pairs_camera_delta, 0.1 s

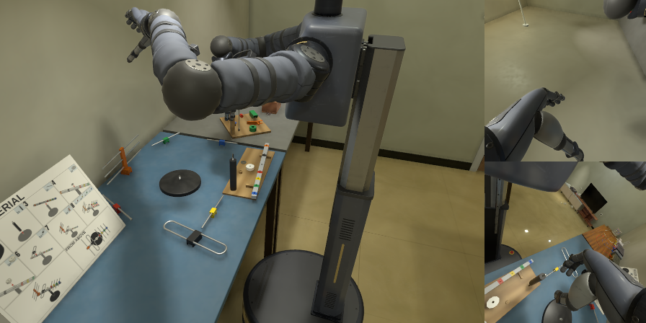R -47 -161 1157, -3 84 54, 14 54 -83, 37, tips 15 21 124, 24 72 125, 6 73 125, -10 40 66, -22 39 59. L -300 -330 952, -71 31 63, -2 88 -47, 96, tips 15 12 123, 21 -106 124, 4 -106 125, -13 -107 122, -28 -104 102. Camera 792, 0 -84 -55

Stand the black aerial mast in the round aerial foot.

R: position x=+7 y=+51 z=+7 rotation rx=+0.9 ry=-1.4 rz=-3.0 grip=+1 thumb thumb_x=+0 thumb_y=+0 thumb_z=+0 index index_x=+0 index_y=+0 index_z=+0 middle middle_x=+0 middle_y=+0 middle_z=+0 ring ring_x=+0 ring_y=+0 ring_z=+1 little little_x=+0 little_y=+0 little_z=+0 | L: position x=+0 y=+0 z=+0 index index_x=+0 index_y=+0 index_z=+0 middle middle_x=+0 middle_y=+0 middle_z=+0
